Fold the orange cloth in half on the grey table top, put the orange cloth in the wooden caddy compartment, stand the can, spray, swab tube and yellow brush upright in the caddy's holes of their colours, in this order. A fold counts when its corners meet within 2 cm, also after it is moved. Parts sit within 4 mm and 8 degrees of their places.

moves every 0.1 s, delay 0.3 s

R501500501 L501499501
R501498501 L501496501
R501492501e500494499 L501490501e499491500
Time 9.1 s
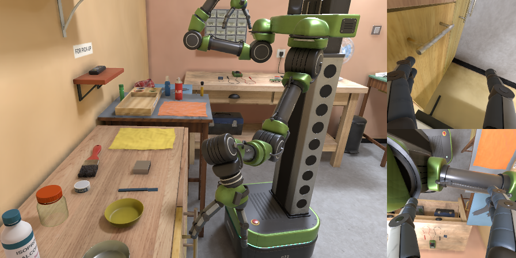C523 R557503634500600500401500483126t500425646i512574647m488574647e497521634 L518631386473588460594533510126t500575645i512426647m488426647e569603469

R501483501e500484500 L500481500e499482500
R502473502e500475500 L500472500e499474499
R502468502e500470500 L501468501e498471499
R502468502e500470499 L501468501e499471499
R501470501e500472499 L501469501e499471500
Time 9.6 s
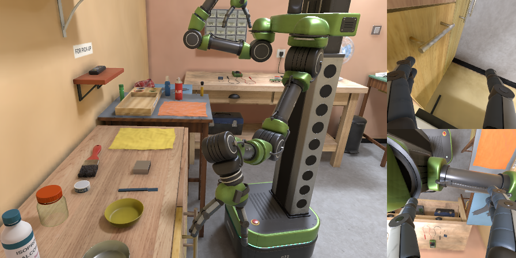C523 R557499634501600500401501483126t500425646i512574647m488574647e498517634 L518627385473588460594533510126t500575645i512426647m488426647e568599469

R501472501e500474499 L501471501e499472500
R501473501e500475499 L501471501e499472500
R501473501e500475499 L501472501e499473500
R501476501e499478499 L501475501e500474500
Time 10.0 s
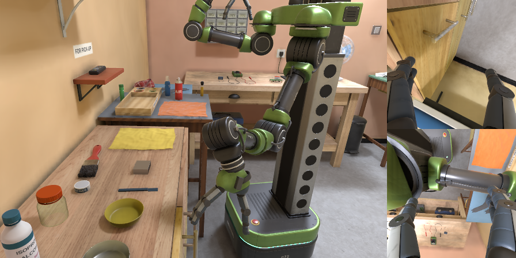C523 R557489634500600500401500483126t500425646i512574647m488574647e498506634 L518617385473588460594533510126t500575645i512426647m488426647e568589469

R501482501e499483499 L501481501e500476501
hold
hold
hold
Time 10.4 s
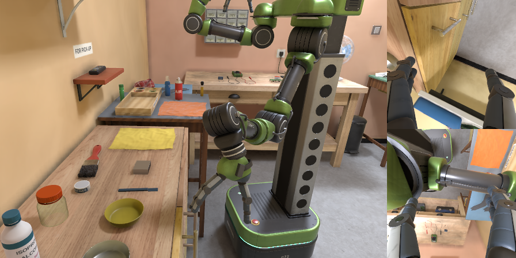C523 R557480634500600500401500483126t500425646i512574647m488574647e498498634 L518608386473588460594533510126t500575645i512426647m488426647e568581469

hold
hold
hold
R497497498500497491500t500506500i500494500m500494500 L500497506499504500500t500494500i500506500m500506500
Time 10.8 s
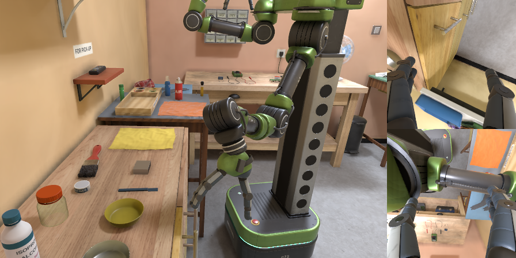C523 R557479634500600500401500483126t500425646i512574647m488574647e497497634 L518607386473588461594533510126t500575645i512426647m488426647e569579470

R490495493501494481500t500512500i500488500m500488500 L499497514497510499500t500488500i500512500m500512500
R477494485505486465500 L497496529496520497500t500488500i500512500m500512500
R465494477509478455500t500511499i500490499m500490499 L496495543495529495500t500489500i500511500m500511500
R455499471512470453500t500511500i500489500m500489500 L496492555495536494500t500489500i500511500m500511500
R453505468513464459500t500511500i500489500m500489500 L497490561495539493500t500489500i500511500m500511500
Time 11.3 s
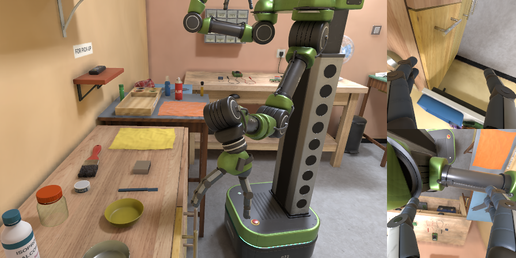C523 R555478632513599501403512479115t500433646i512565647m488565647e497505626 L517606388471587461594533503116t500567646i512434647m488434647e570582473

R456515468511461469500t500512500i500488500m500488500 L497489564496539492500t500489500i500511500m500511500
R461523470508458479500t500511500i500489500m500489500 L497488565497539492500t500489500i500511500m500511500
R466531474503457487500t500511500i500489500m500489500 L496488566499539491500t500489500i500511500m500511500
R469536476499456492500t500512500i500488500m500488500 L495489566500539491500t500489500i500511500m500511500
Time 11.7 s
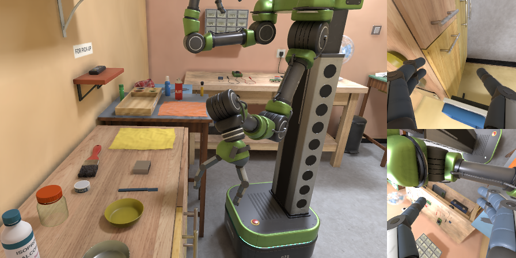C523 R541477624555579526434560456090t500446646i512553647m488553647e503532599 L515604406463588469590526464090t500554646i512447647m488447647e575591486

R472542479495456496500i500494500m500494500 L493489566500538491500t500497500i500502500m500502500
R474546480492456499500t500502500i500498500m500498500 L493490566500538491500t500485498i500512499m500512499
R476550482490456501500t500507499i500495499m500495499 L492489566499538491500t500499500i500501500m500501500
R477553482489456502500t500517496i500486498m500486498 L492489566499539491500t500485497i500512498m500512498
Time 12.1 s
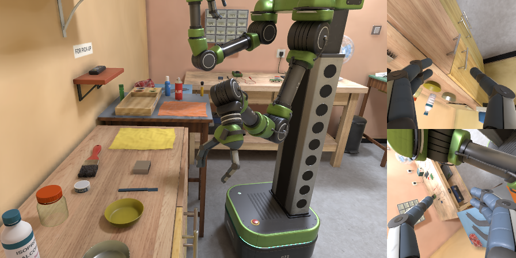C523 R530487615547569555473571435063t500459646i512540647m488540647e517546581 L514601427462591485567516428065t500541646i512460647m488460647e579596495

R478556482489457502500t500505500i500496500m500496500 L492489566499539491500t500502500i500499500m500499500
R479558482489458502500t500496501i500502501m500502501 L491490566499539492500t500502500
R480559483490459501500i500506501m500506501 L491490566498539492500
R481560484491460501500 L492491566497539492500i500498500m500498500
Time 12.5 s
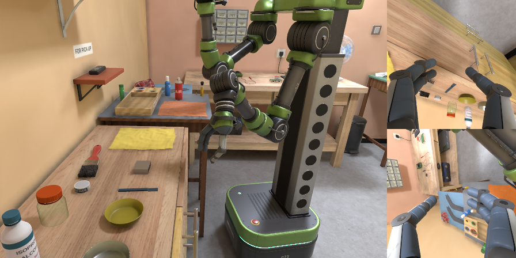C523 R520504609517575564509563423043t500471644i512532646m488532646e531558573 L511598449468595499531510406049t500532645i512467646m488467646e580598502

R483561485492461501500 L493491566497539493500
R484562485492463500500 L493491567496539493500
R485563486492464498500 L493490567496539494500
R486564486492465496500 L493491567495539494500
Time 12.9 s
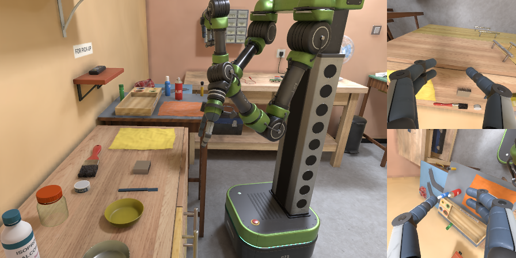C523 R512524602487582556544555429055t500464646i512536647m488536647e544574576 L508595471480598508488506401056t500537645i512464646m488464646e580599508

R487565485492466494500 L494491567495539495500
R488567484491467491500 L495492567495540496500
R490570482489469486500 L496492567495540496500
R491573481488471480500 L496493567495540497500
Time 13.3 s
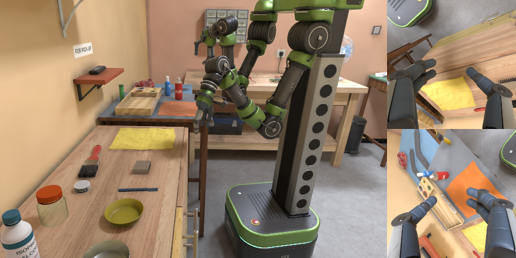C523 R507546597469587540571548449056t500463646i512536647m488536647e557589589 L506592493491599509446503416056t500537645i512464646m488464646e578599514

R493572480486474475500 L495493565495538497500
R493568481484477472500 L495495560496536498500
R495553486485483475500 L496496548497529498500
R496536491488488480500 L498497534498521499500
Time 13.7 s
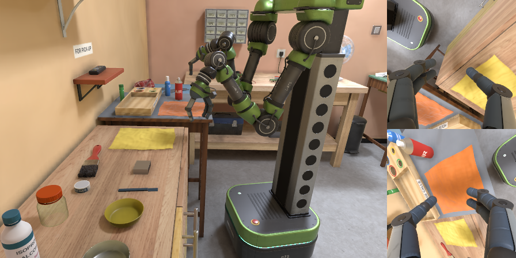C523 R503570590475595519592530474056t500463646i512536647m488536647e565598605 L504590516500600505414502448056t500537645i512464646m488464646e576598521

R498518495493494488500 L499497519
L501498508500505500500
L501499502
hold
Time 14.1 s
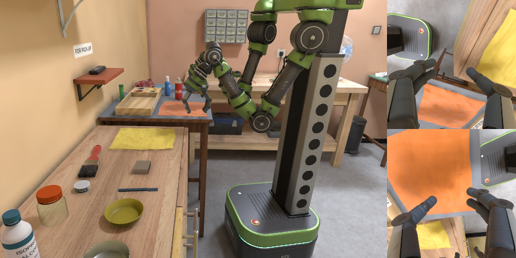C523 R502587585500600502600500490056t500463646i512536647m488536647e564599611 L503589531503600500402503478056t500537645i512464646m488464646e574597525

hold
hold
B501496499
B505485496
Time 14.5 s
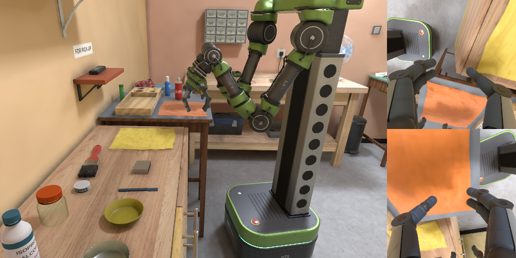C523 R502588585503600500600497491056t500463646i512536647m488536647e564599611 L503588532503600500402503481056t500537645i512464646m488464646e574597526

B511469493
B516456490
B518448488
B517449488
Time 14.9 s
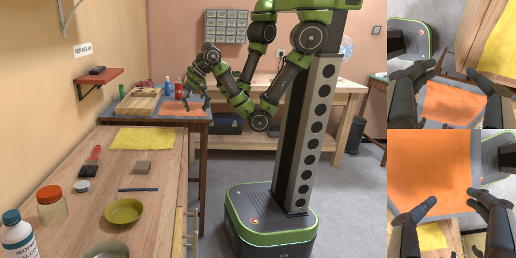C523 R500588590503600501599498490056t500463646i512536647m488536647e561599617 L500588537502600501402502482056t500537645i512464646m488464646e571597531

B515456490
B510471493
B504487496
hold
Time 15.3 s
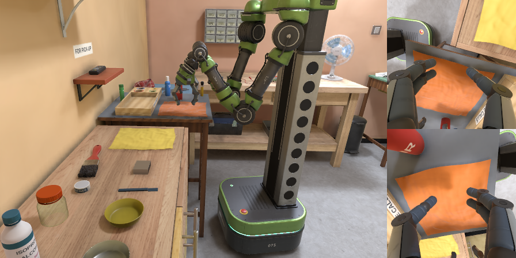C523 R488589615503600499599497487056t500463646i512536647m488536647e552599638 L487588563503600499401503485056t500537645i512464646m488464646e559597552

hold
hold
hold
hold
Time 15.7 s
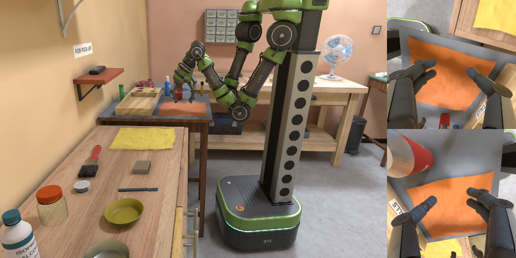C523 R488588617503600500599497486056t500463646i512536647m488536647e551599641 L487588564503600500401503485056t500537645i512464646m488464646e558597555

hold
hold
hold
hold
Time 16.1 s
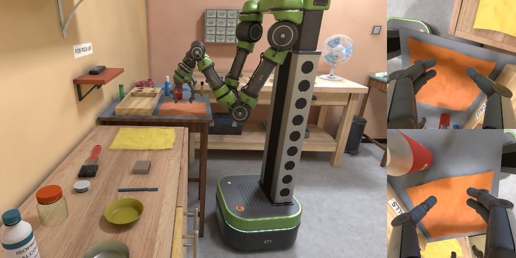C523 R488588618503600500599497486056t500463646i512536647m488536647e551599641 L486588565503600500401503486056t500537645i512464646m488464646e557597555

hold
hold
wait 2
R501500500e503497502 L501500500e503497499
Re506495503 Le506495498
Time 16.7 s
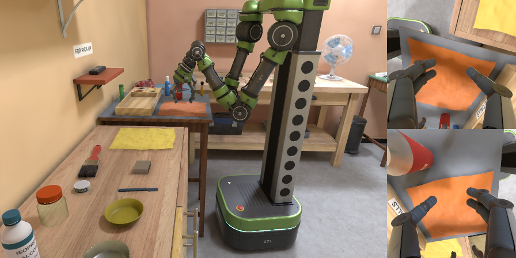C523 R488588618503600500599497486056t500463646i512536647m488536647e551599641 L486588565503600500401503486056t500537645i512464646m488464646e557597555

Re508492505 Le509492498
Re510491506 Le510491497
Re511489506 Le511489497
Re513487507 L501500500e513487497
Re514485508 Le514485496
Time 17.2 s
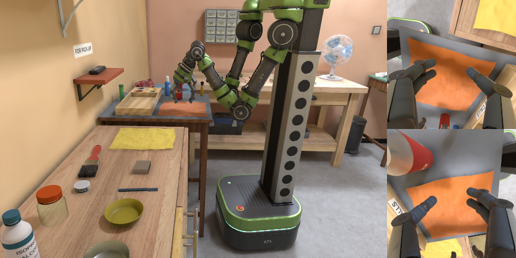C523 R488588618503600500599497486056t500463646i512536647m488536647e553597643 L486589565503600500401503486056t500537645i512464646m488464646e560595555

Re516483509 Le516483496
Re516481509 Le516482496
Re517479509 Le517480496
R501500500e517478509 Le517479496
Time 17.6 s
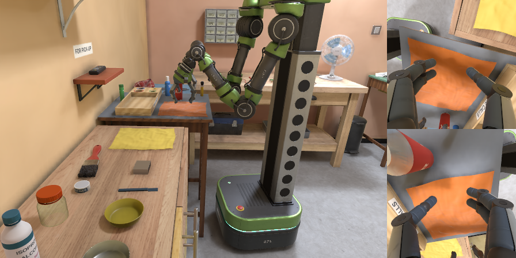C523 R488588618503600500599497486056t500463646i512536647m488536647e558592645 L486588565503600500401503486056t500537645i512464646m488464646e564591554

Re517477509 Le517478496
Re516476509 Le516477496
Re516476509 Le516477496
Re515475508 Le515476496
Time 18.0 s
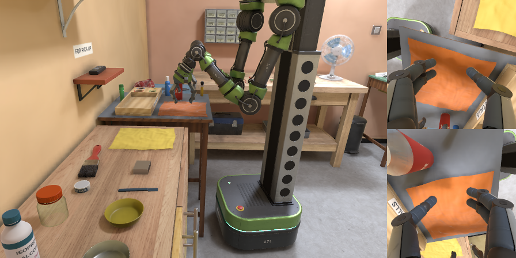C523 R488588618503600500599497486056t500463646i512536647m488536647e563585648 L486588565503600500401503486056t500537645i512464646m488464646e570584552

Re514475508 Le515476497
Re513475507 Le514475497
Re512474507 Le513475497
Re512474506 Le512475497
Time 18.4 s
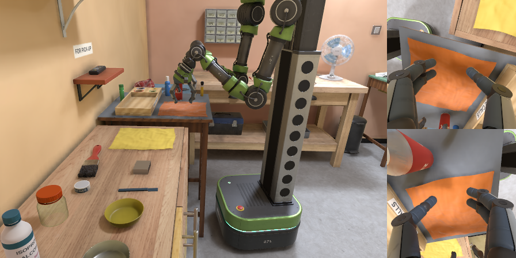C523 R488588618503600500599497486056t500463646i512536647m488536647e568577651 L486589565503600500401503486056t500537645i512464646m488464646e575576551

Re511474506 Le512475497
Re510474506 L501499500e511475497
Re509474505 Le510474498
R501499500e509473505 Le509474498
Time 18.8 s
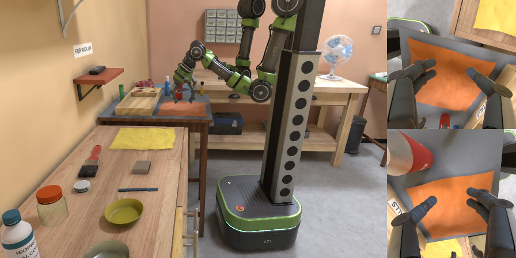C523 R488588618503600500599497486056t500463646i512536647m488536647e572568653 L486589565503600500401503486056t500537645i512464646m488464646e579567550

Re508475504 Le508475498
Re506478503 Le506479498
Re505483503 L501499500e505483499
Re503486502 Le504487499
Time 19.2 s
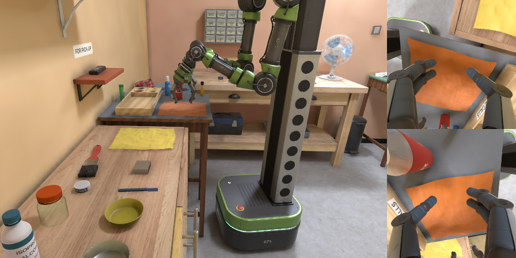C523 R488588618503600500599497486056t500463646i512536647m488536647e575559655 L486589565503600500401503486056t500537645i512464646m488464646e582559549

hold
Re502492501 Le502492500
R501498500
hold
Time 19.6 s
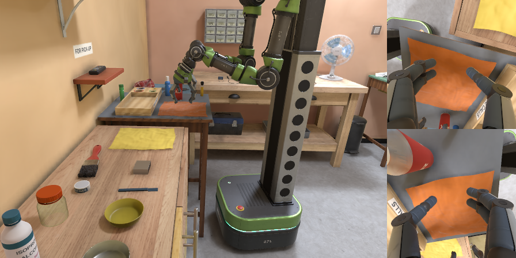C523 R488588618503600500599497486056t500463646i512536647m488536647e577554656 L486589565503600500401503486056t500537645i512464646m488464646e584554549

hold
hold
R501507501503497500500 L502507500500502501500
R501517502505494500500 L503516500500505501500
